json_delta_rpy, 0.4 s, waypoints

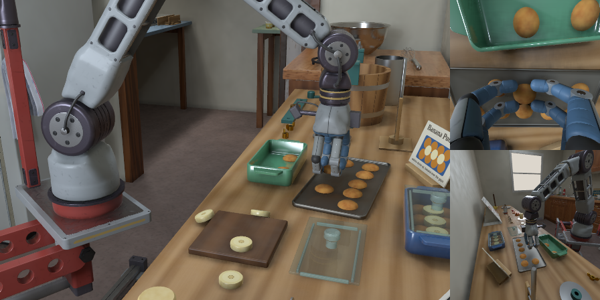R 690 -411 24, 1 0 -100, 88 48 1, 18, tips 19 -18 130, 18 16 130, -18 17 130, -18 -17 131. Base. Camera -67 -1044 422, 57 75 -34, 79 -61 -1

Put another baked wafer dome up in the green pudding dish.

{"arm": {"position": {"x": -7.7, "y": 61.7, "z": 31.4}, "rotation": {"roll": 0.2, "pitch": 0.3, "yaw": 2.2}, "grip": 0.12, "thumb": {"thumb_x": 0.0, "thumb_y": 0.1, "thumb_z": 0.1}, "index": {"index_x": 0.0, "index_y": -1.1, "index_z": -0.5}, "middle": {"middle_x": 0.0, "middle_y": -2.3, "middle_z": -1.2}, "ring": {"ring_x": 0.0, "ring_y": 2.9, "ring_z": -1.5}}, "base": {"forward": -0.2, "left": -0.2, "turn_left": 0.0}}
